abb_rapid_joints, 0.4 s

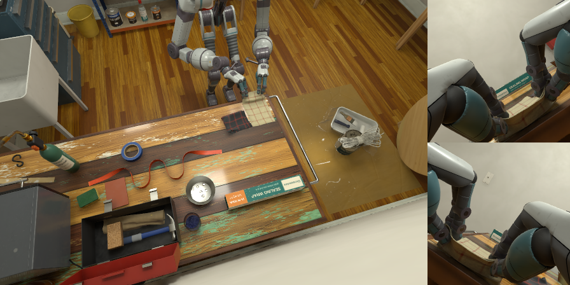R joints 20 20 -23 132 -15 -35 30, 611 -53 46, 68 22 -70, 68 17 71, 0, tips 21 48 155, 31 63 155, 5 60 154. L joints 18 14 -19 132 -6 -34 17, 609 50 45, 67 -23 -70, -68 17 -71, 0, tips 21 -47 154, 31 -63 155, 6 -60 154. Torso joints 389. Base. Camera 1421 -489 1192, -43 13 -90, 28 96 0
T_ROB_R: MoveAbsJ [20.5,20.2,-23.1,131.9,-15.1,-35.3,30.0], vmax, fine, tool0;
T_ROB_R: g_MoveTo 0.0;
T_ROB_R: Set_thumb [20.9,47.8,154.6];
T_ROB_R: Set_index [30.7,63.0,155.1];
T_ROB_R: Set_middle [4.7,60.3,154.3];
T_ROB_L: MoveAbsJ [17.8,13.8,-18.7,131.9,-6.4,-33.7,16.8], vmax, fine, tool0;
T_ROB_L: g_MoveTo 0.0;
T_ROB_L: Set_thumb [21.3,-46.7,153.8];
T_ROB_L: Set_index [30.7,-63.0,155.1];
T_ROB_L: Set_middle [5.8,-60.4,153.9];
Set_torso [388.5];
Set_base [0.0,0.0,0.0];

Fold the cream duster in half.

T_ROB_R: MoveAbsJ [28.8,22.2,-24.5,133.2,-5.2,-50.7,29.2], vmax, fine, tool0;
T_ROB_R: Set_thumb [25.5,82.5,140.0];
T_ROB_R: Set_index [28.7,41.3,145.3];
T_ROB_R: Set_middle [6.6,50.7,149.1];
T_ROB_L: MoveAbsJ [25.6,14.7,-19.4,133.1,-0.6,-49.8,17.7], vmax, fine, tool0;
T_ROB_L: Set_thumb [25.2,-78.3,141.0];
T_ROB_L: Set_index [28.2,-41.1,145.2];
T_ROB_L: Set_middle [6.6,-52.4,149.6];
Set_base [0.2,0.0,0.0];
